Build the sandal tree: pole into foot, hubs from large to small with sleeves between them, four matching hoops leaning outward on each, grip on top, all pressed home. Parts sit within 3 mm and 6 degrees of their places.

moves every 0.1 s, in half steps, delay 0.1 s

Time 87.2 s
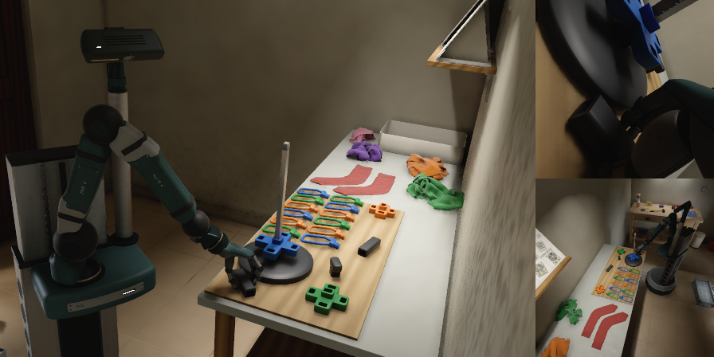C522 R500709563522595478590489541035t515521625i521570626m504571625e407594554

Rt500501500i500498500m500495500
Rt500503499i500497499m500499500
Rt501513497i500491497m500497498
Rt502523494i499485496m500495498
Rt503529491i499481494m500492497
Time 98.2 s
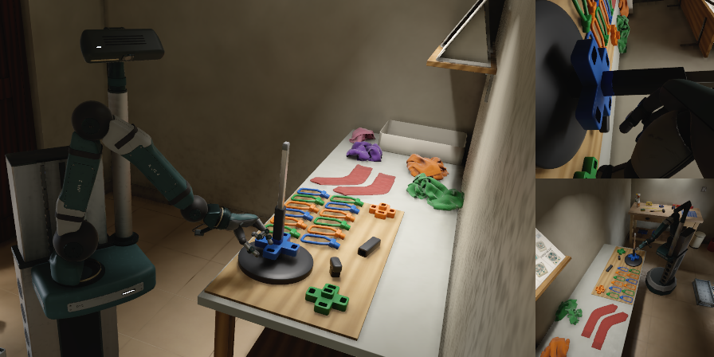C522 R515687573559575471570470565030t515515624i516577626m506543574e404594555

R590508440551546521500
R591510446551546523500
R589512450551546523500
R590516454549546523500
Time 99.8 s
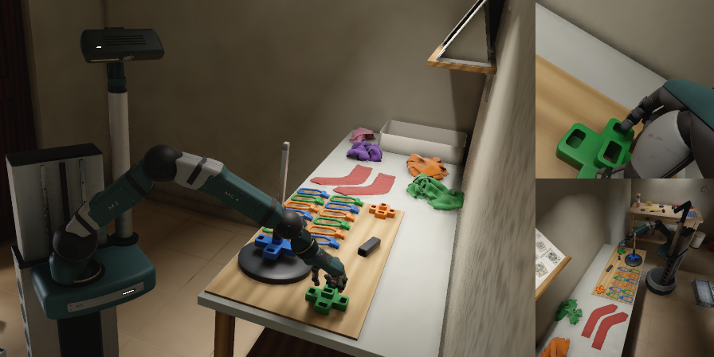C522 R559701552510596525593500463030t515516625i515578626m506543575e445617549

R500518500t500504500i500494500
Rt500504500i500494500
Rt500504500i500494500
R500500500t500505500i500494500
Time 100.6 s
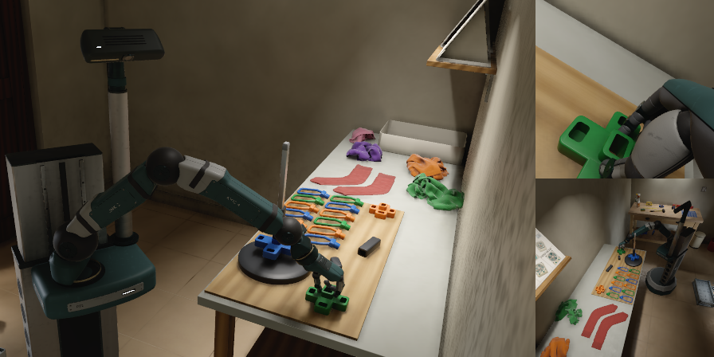C522 R559705552510596525593500463018t515522624i515568625m506544574e446617549

R498500498502502498500t501514497i502487497m500500497
R498500496510512495500m500500497
R496500496521524490500m500500497
R494502497528534483500m500500497
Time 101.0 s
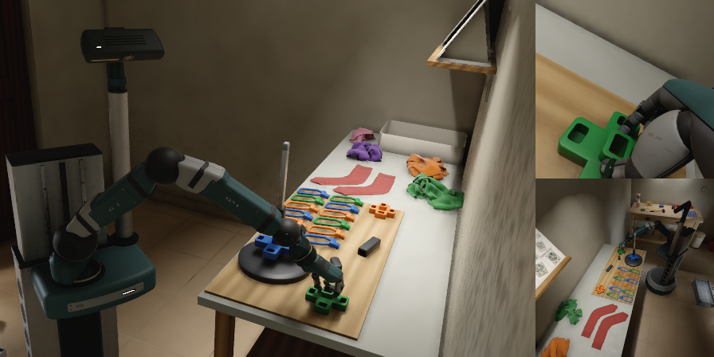C522 R559705552517594531589499454017t514524624i516567626m506544570e444616549

R493502495534538478500i501487496m500500497
R491504495537536474500
R492506497537534468500t504512497m500500497
R492508497536530464500
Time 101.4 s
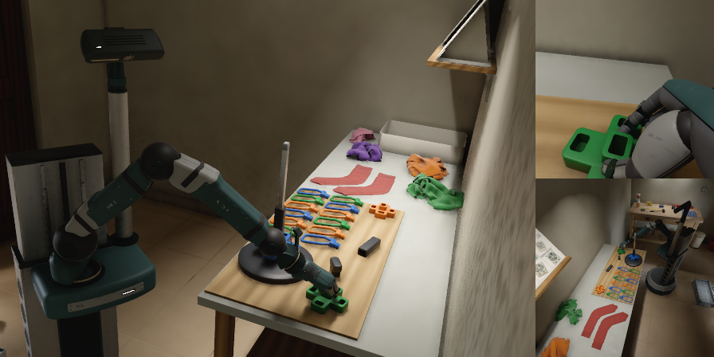C522 R558705552544577546573499432017t514524624i516568625m506544567e442614549

R493508495536526462500m500500497
R494508497530520465500
R494506499525514471500
R498502498514506482500m500501498
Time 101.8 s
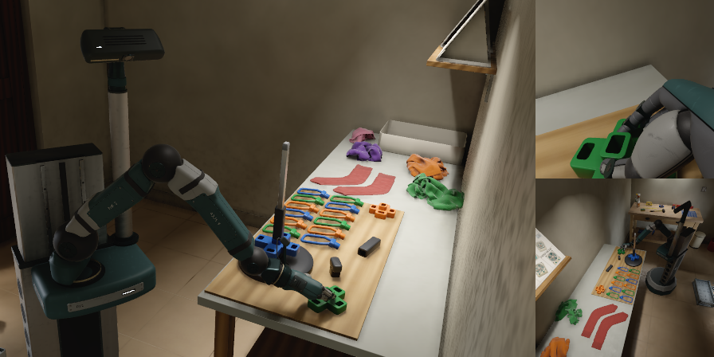C522 R558705551568551553562500421017t515524624i516567625m506544564e444616548

hold
hold
R500500500500500500500
Rt501510498i501491498
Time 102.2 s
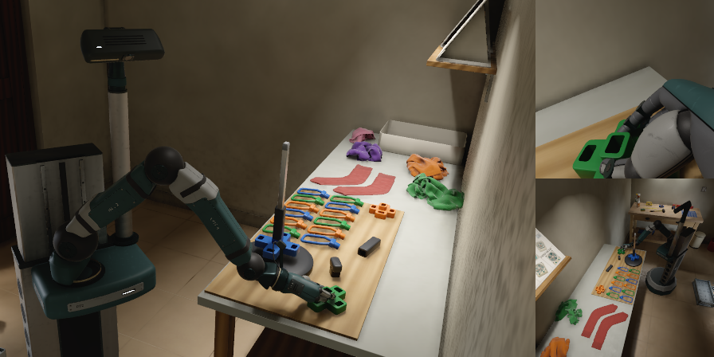C522 R558705551570548553561499421018t515523624i516567625m506545562e445617548

Rt500503499i500497499
Rt500499500i500501500
Rt500497500i500503500
Rt500495500i500505500
Rt500491500i500511500m500499505
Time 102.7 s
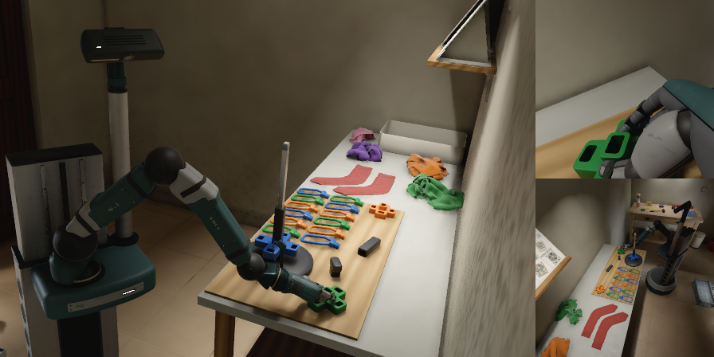C522 R558705551570548553561499421023t515520624i515571625m506545562e445617548

Rt500494500i500509500m500499506
Ri500505500m500500506
Rm500500506
Rm500500506
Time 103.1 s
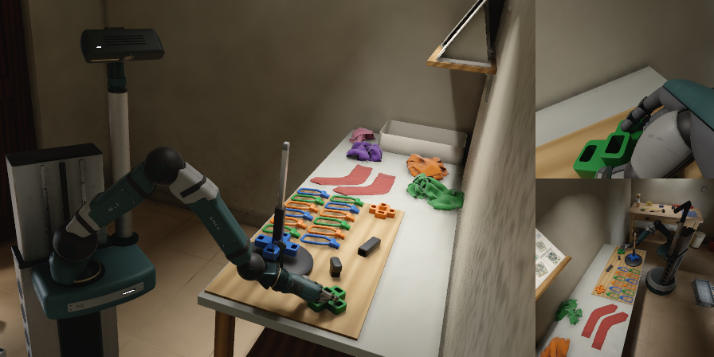C522 R558705551570548553561499421032t515514624i515579625m506544570e445617548

R500498500498500502500
R500498500493496509500
R502496500484492516500
R504494500478490520500
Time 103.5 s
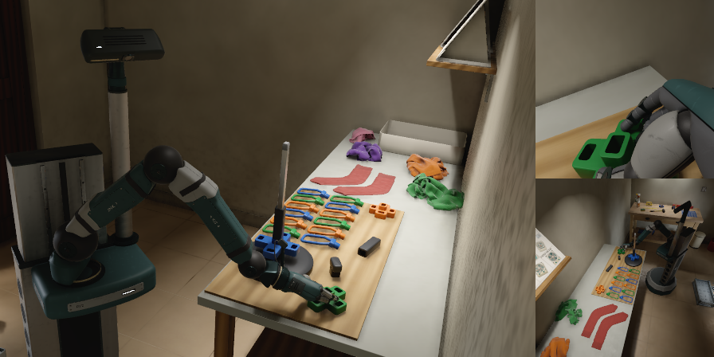C522 R558705551565555552563498423032t515514624i515579625m506544574e444615548

R504494502478488522500
R504494502479486524500
R504496502479484524500
R504496502480484522500
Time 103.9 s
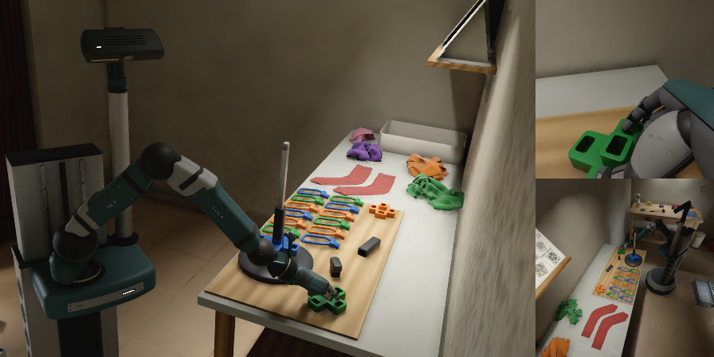C522 R559705551548574547571498430032t515514624i515579625m506544574e442614549

R502496502484486520500
R500498500491492511500
hold
hold
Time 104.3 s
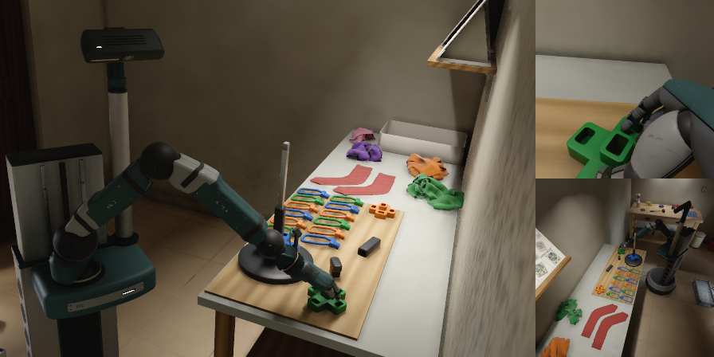C522 R558705551538581544576500435032t515514624i515579625m506544574e442614549

R500498500500500500500
hold
R500500500t500505500i500495500
R500502500507506493500
R498502498515512486500t500505500i500495500
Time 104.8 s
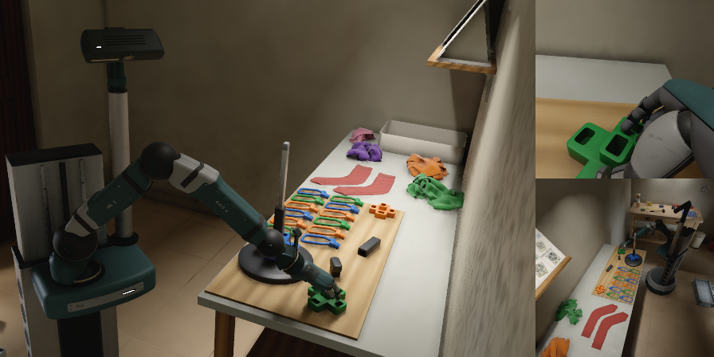C522 R559705551539581544575499434029t515516624i515576625m506544574e442614549

R494504499518516480500t500504500i500495500
R494504499522516478500i500495500
R496504498520514480500t500503500i500495500
R496504498518512482500t500503500i500495500
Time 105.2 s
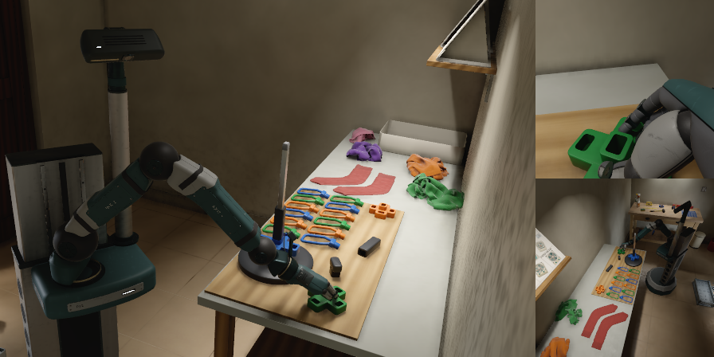C522 R558705551555567550567499426022t515521624i515570625m506544574e442614549

Rt500503500i500495500
R498500500504502498500t500503500i499500500
R500500500t500502500i500496499
Rt500507499i501490498m500500498
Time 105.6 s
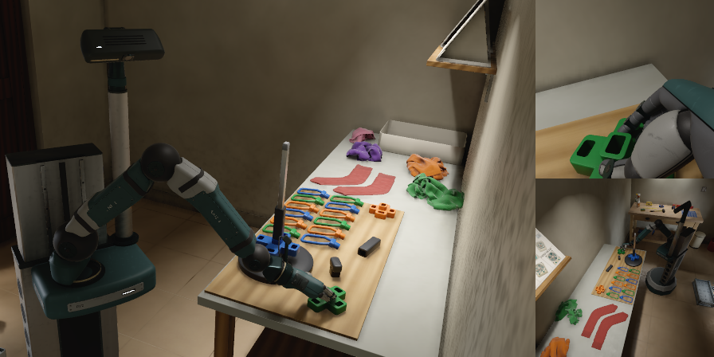C522 R558705551561560552564500423019t515523624i515569626m506544574e443615548

Rt501513497i502484496m500500497
Rt501515496i502484495m500500497
Rt501516496i502484495m500500497
Rm500500497
Rm500500497
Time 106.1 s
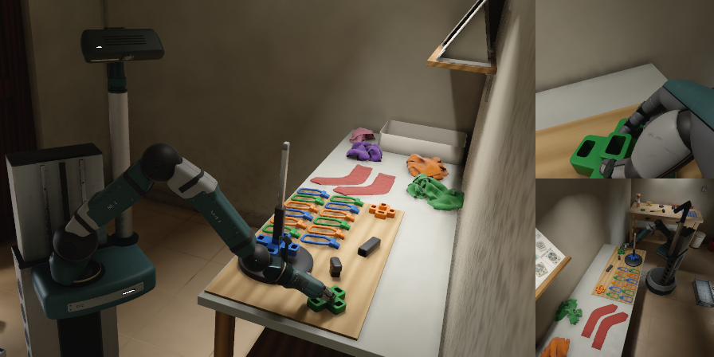C522 R558705551561560552564500423017t515523624i515566625m507544569e443615548

Rm500500497
R500496500
R500482500m500500497
R498464496
R488444483500502500500m500500497
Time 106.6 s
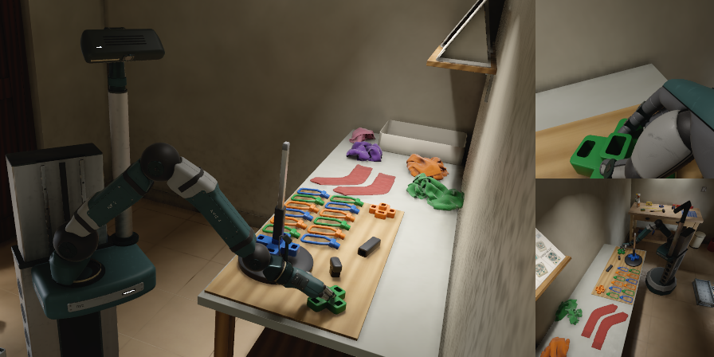C522 R558703551561560552564500423017t515523624i515566625m507544566e441613548

R478430466500506500500
R466428445500510498500
R454436429500512500500m500501499
R451442419500514502500
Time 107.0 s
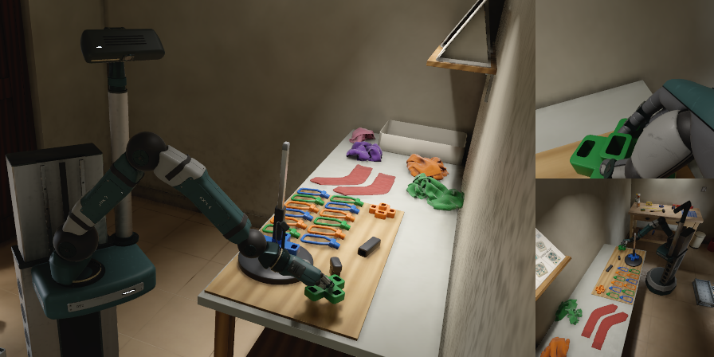C522 R552689542564560548560500420017t515523624i515566625m507544563e429604546

R451444417500516500500
R449444417500516500500
R449444417500516502500
R451446415500516502500
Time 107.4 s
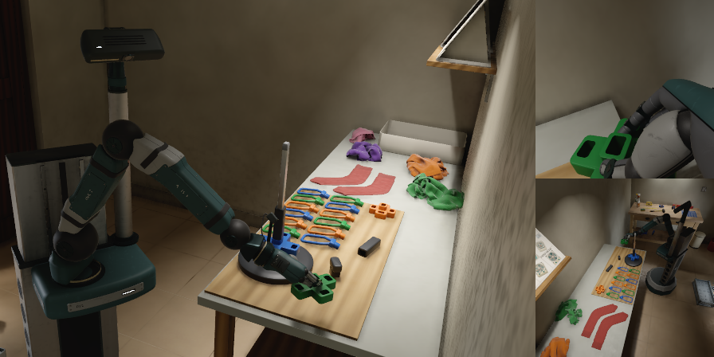C522 R542676524569560540550500413018t515523624i515566625m507545563e416598544

R451444415500518502500
R451444417500518502500
R449442417498518502500
R451442417498516504500
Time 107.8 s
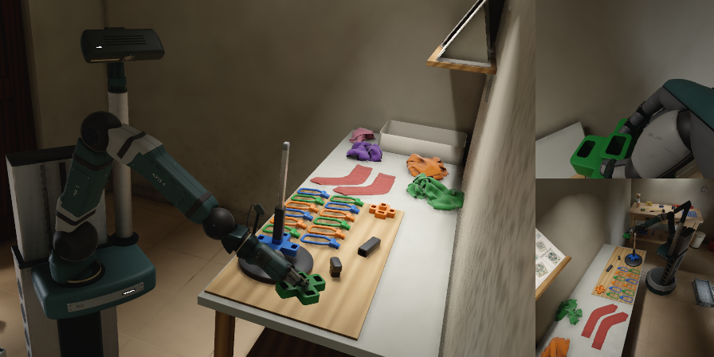C522 R531664506573561531538501408018t515523624i515566625m507545563e405594543

R451440417500518504500
R451440417500518502500
R451440417498518502500
R451438417498518502500
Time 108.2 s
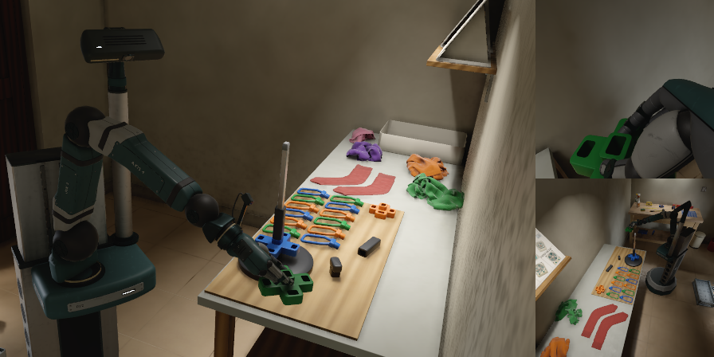C522 R521651488575562521526502403018t515523624i515566625m507545563e397593544

R451438417500518502500
R451436417500518502500
R451438419500518502500
R451438419498516502500
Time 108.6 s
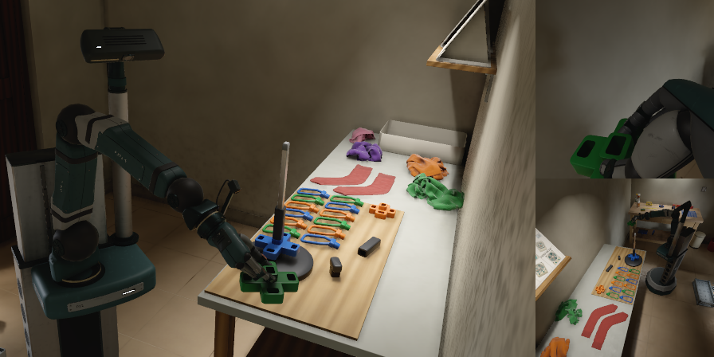C522 R510638470576563511513502401018t515523624i515566625m507545563e394592544

R451438419498516500500
R451438419498518500500
R451438419500518500500
R449438419498518500500
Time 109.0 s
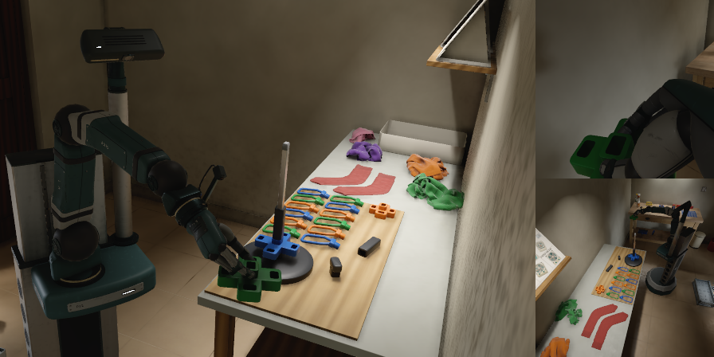C522 R500624453577564501500502400018t515523624i515566625m507545563e394592542

R447440421498516498500
R445438421496516498500
R445440421496516498500
R443442422496516498500
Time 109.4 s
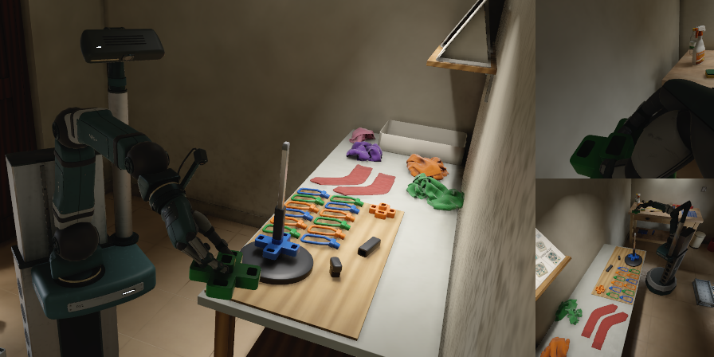C522 R489611435577564491488500401018t515523624i515566625m507545563e396593537

R444444426496516496500
R453454441498514496500
R465470458498510498500
R480484478
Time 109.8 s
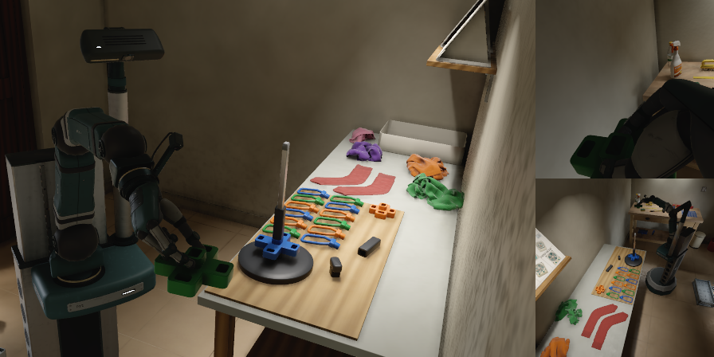C522 R479600421576562481477499403018t515523624i515566625m507545563e397595531

R491494493
hold
hold
hold
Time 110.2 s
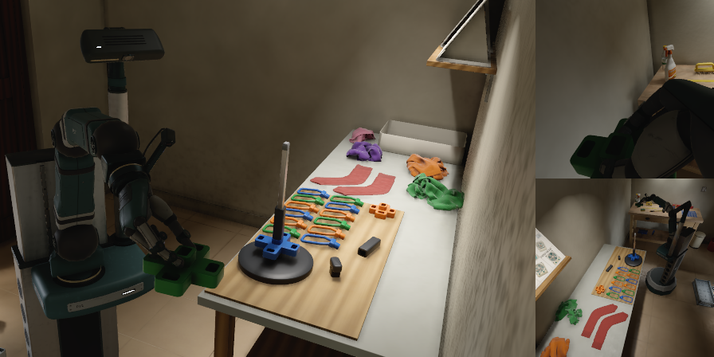C522 R477599419576562480476498403018t515523624i515566625m507545563e397595531

hold
R500498500
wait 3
B499500497
B497500490
R500498500 B494500480
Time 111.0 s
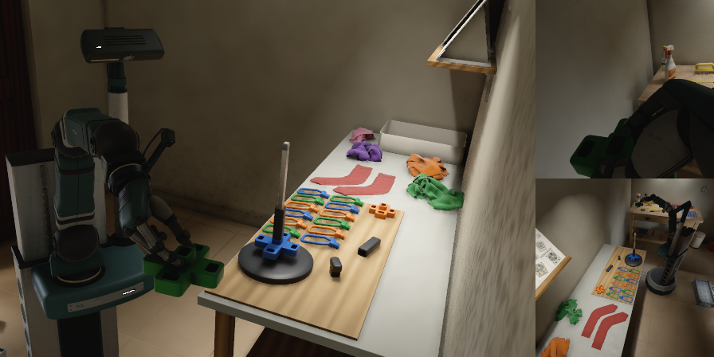C522 R476599419576562479475498403018t515523624i515566625m507545563e397595531

B492500472
R498498500 B490500465
R498500500 B488500458
B485501451
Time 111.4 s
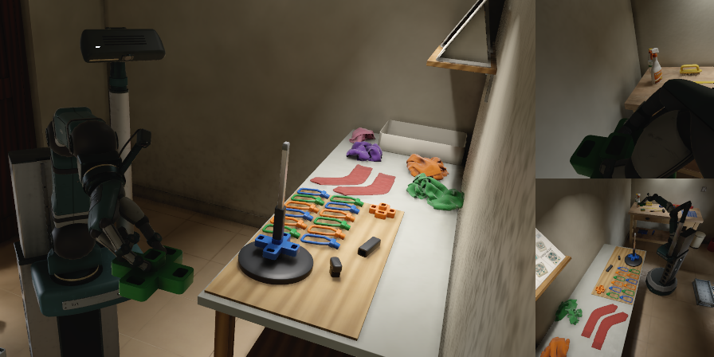C522 R461599413574562473467498406018t515523624i515566625m507545563e391595532

R498498500 B483501444
B482501440
R498500500 B481501435
R498500500 B479501430
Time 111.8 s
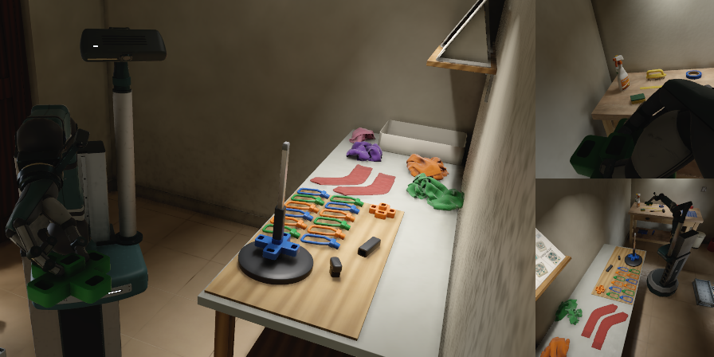C522 R430599407568562460451498413018t515523624i515566625m507545563e381595537

B478502425
B477502422
B477502421
R498500500500500500500 B476502419
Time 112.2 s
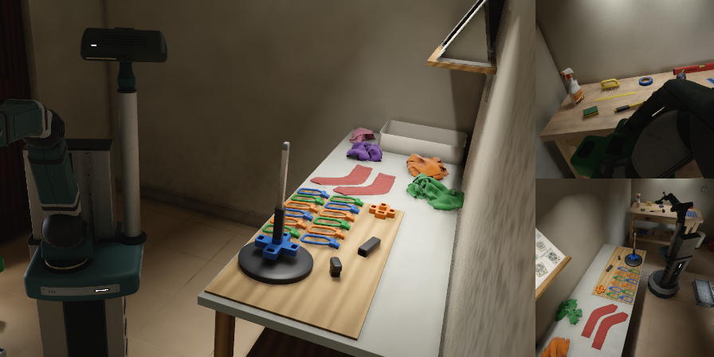C522 R388599407557562446432498426018t515523624i515566625m507545563e370595545

B475502418
B475502417
B476502418
R500498500 B476502419
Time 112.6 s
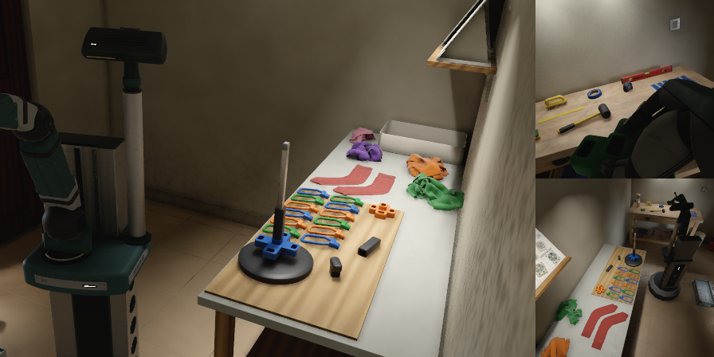C522 R343599419541562433416498446018t515523624i515566625m507545563e360595556

B477502422
B477502425
B478502429
B480502433
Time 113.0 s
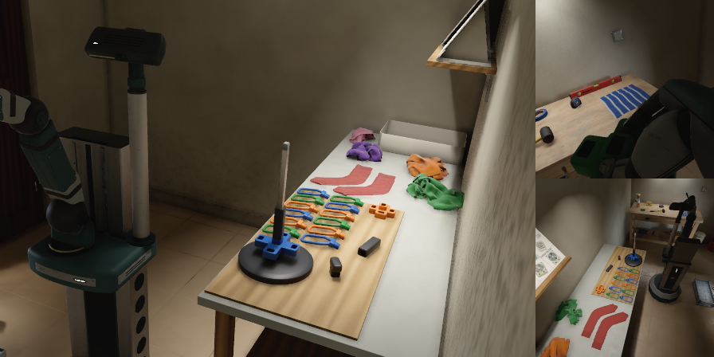C522 R304599440524562425406498467018t515523624i515566625m507545563e354595569

B482502438
R500500498 B483502443
R502500500 B485501450
B487501456
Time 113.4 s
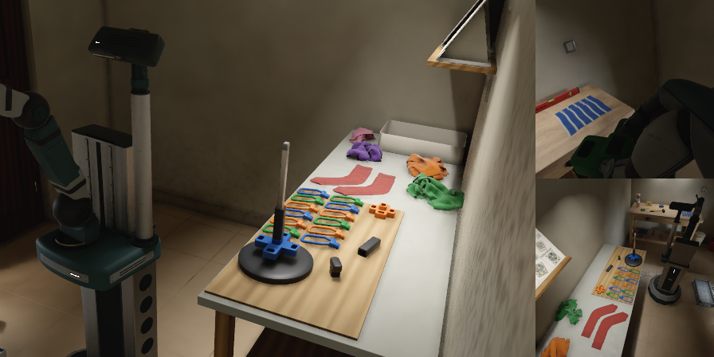C522 R278599462510562422401498485018t515523624i515566625m507545563e351595579

B488501462
B490501468
R502498502t502517496i502485496 B493501477
B496501484
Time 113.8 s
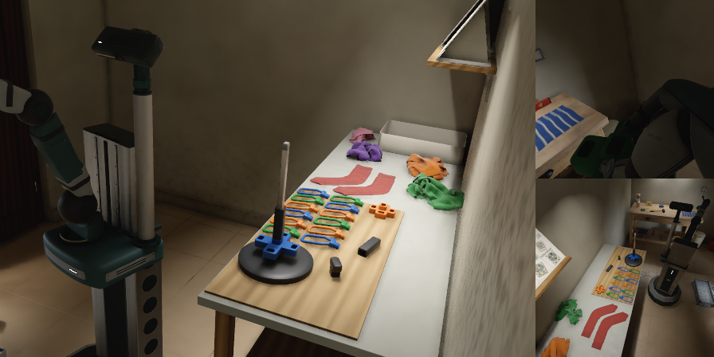C522 R266599478502562421400498496018t515523624i515566625m507545563e351595585

R502500498 B498501492
B498501498
R500498500 B493501503
B485501508
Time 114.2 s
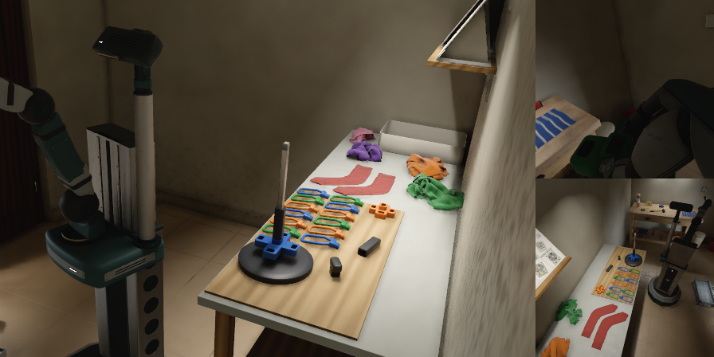C522 R264599480500562421400498498018t515523624i515567625m507545563e351595587

B477501514
B470500521
B463500527
R504498502 B457499530
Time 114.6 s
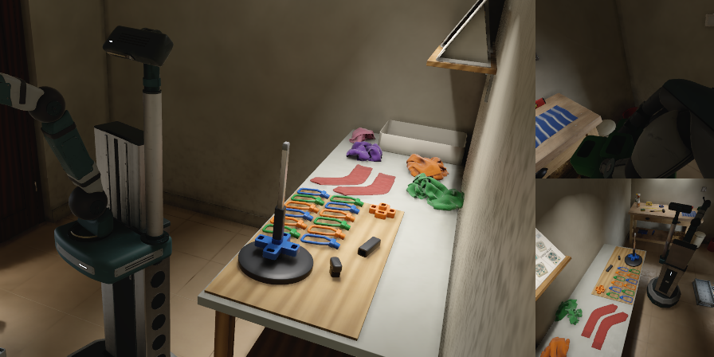C522 R275599485503562421400498495018t515523624i515567625m507545563e360595596

R502498502 B451499533
B446498535
B441498537
B437497539
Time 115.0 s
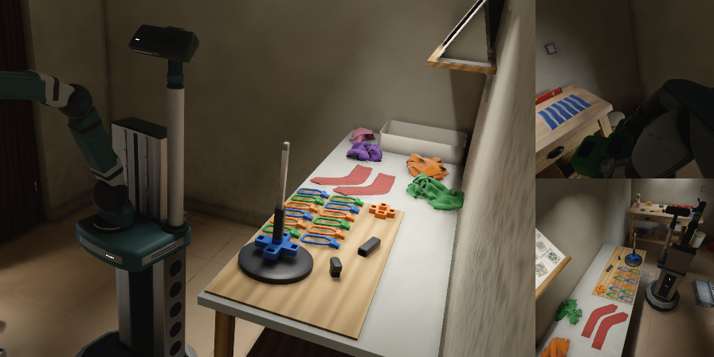C522 R301599494510562422401498486018t515523624i515567625m507545563e377595613

B433497540
R502498502500500500500 B431496541
B430496540
B429496539
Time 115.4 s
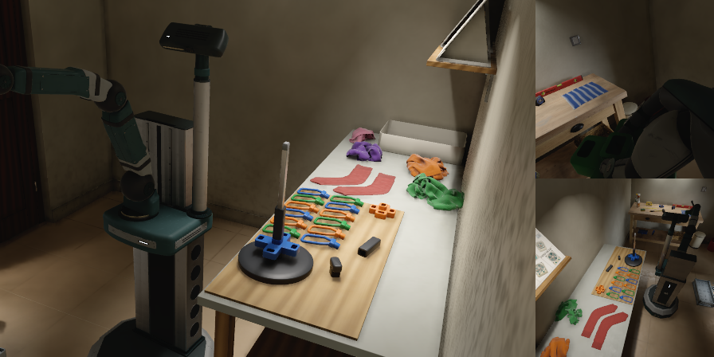C522 R334599510519562424403498474018t515523624i515567625m507545563e396595636

B428496537
B429496537
B431497535
R498500500 B434497533
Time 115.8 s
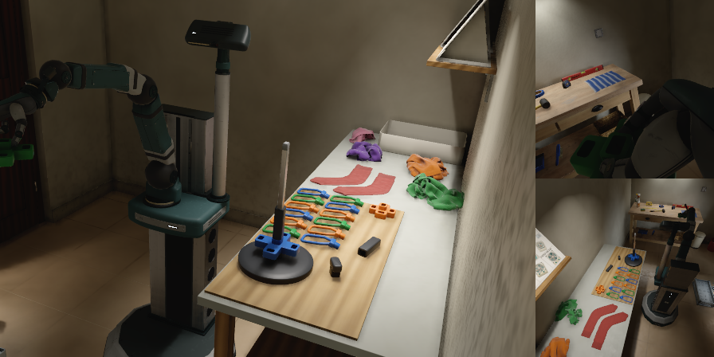C522 R366599530528562426407498463018t515523624i515567625m507545563e411595663

B437497532
B441497530
B446498526
B452498523
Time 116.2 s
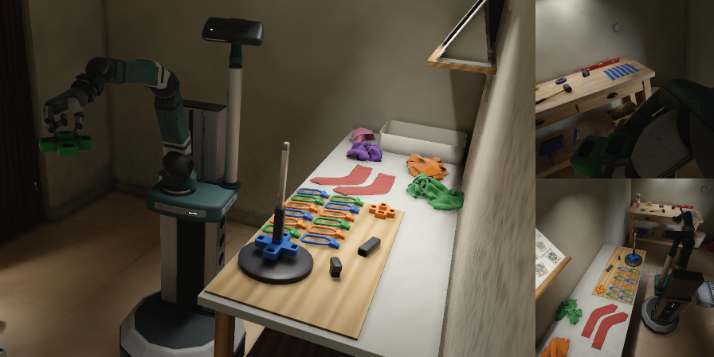C522 R391599551535562430411498454018t515523624i515567625m507545563e422595687

B457498521
B463498518
R498500500 B470499513
B478499509
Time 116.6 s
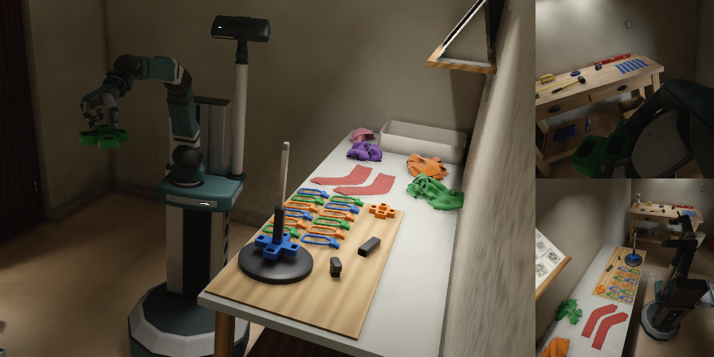C522 R406599567540562432415498448018t515523624i515567625m507545563e428595703

R498500496 B485499506
B493499504
B499499504
B502499510
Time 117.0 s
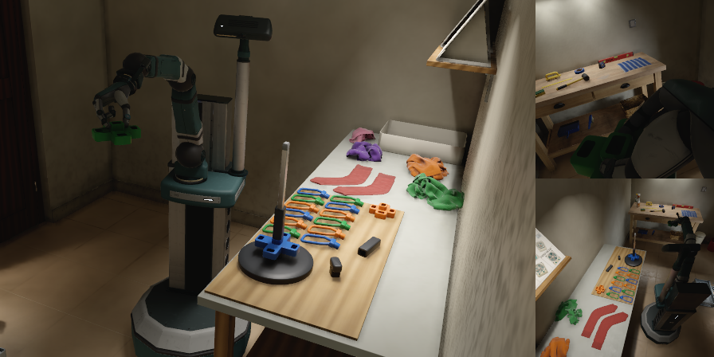C522 R409598572540562432415498447018t515523624i515567625m507545563e429595707

B503499519
R504498502 B504499528
B505499536
B506499543
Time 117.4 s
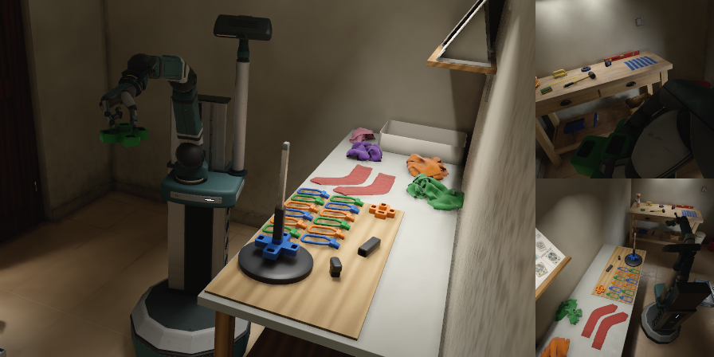C522 R419599569544562435418498442018t515523624i515567625m507545563e432595705

B507499550
B509500556
R502500500 B510500562
B510500568
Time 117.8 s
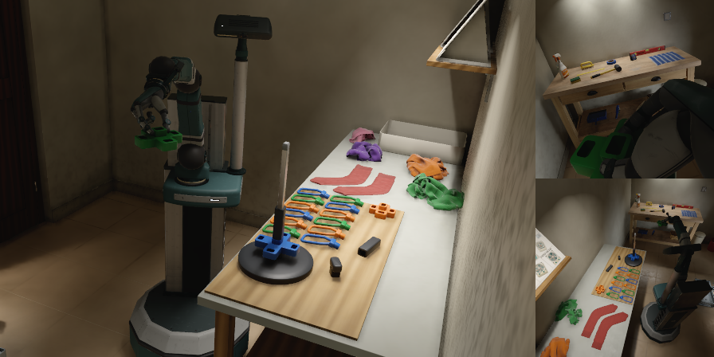C522 R445599565554562442428498431018t515523624i515567625m507545563e438595701

B511500573
B512500577
B513500582
B513500585
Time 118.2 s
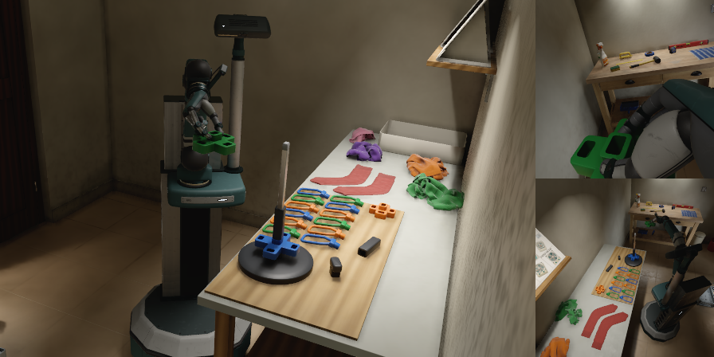C522 R484599566565562455444498417018t515523624i515567625m507545563e448595697

B513500587
R500498502 B513500588
B514500588
B514500588
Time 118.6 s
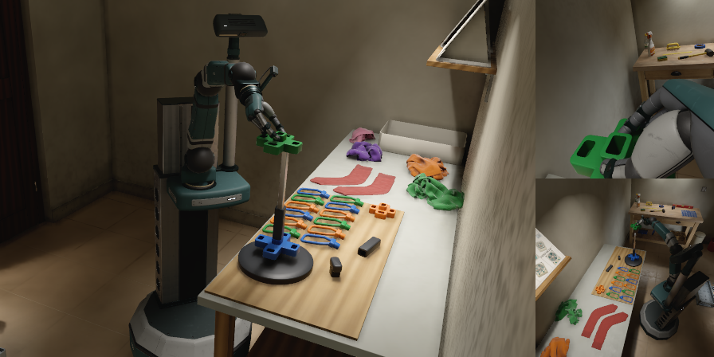C522 R526599577574562472466498406018t515523624i515567625m507545563e459595696

B514500587
B513500585
B512500581
B512500576
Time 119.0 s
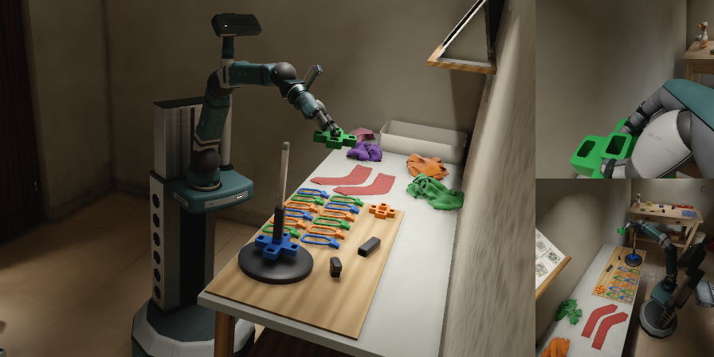C522 R564599598578562491490498401018t515523624i515567625m507545563e470595698

B512500571
B510500566
B509500559
B508500551
